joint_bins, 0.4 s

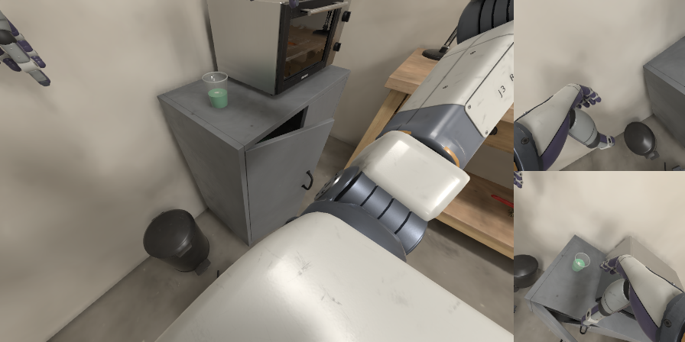R joints 14 119 27 95 116 -88 22, 400 -424 1183, 3 5 -100, 100 -6 3, 96, tips 15 -12 123, 21 106 124, 4 106 125, -13 107 122, -28 104 102. L joints 111 7 -69 69 70 -97 57, 606 -43 1105, 2 -7 -100, -100 6 -2, 77, tips 15 -1 124, 21 -91 125, 4 -94 125, -12 -94 122, -28 -94 107. Torso joints 511. Base. Camera 101 -58 1218, 43 -48 -77, -74 -67 0

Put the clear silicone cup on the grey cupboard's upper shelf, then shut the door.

123 120 117 146 109 166 192 255 128 128 128 128 128 128 128 128 128 128 128 128 128 128 128 85 182 154 223 134 161 150 140 128 122 128 128 135 128 128 136 128 128 137 128 129 136 130 128 128 128 128
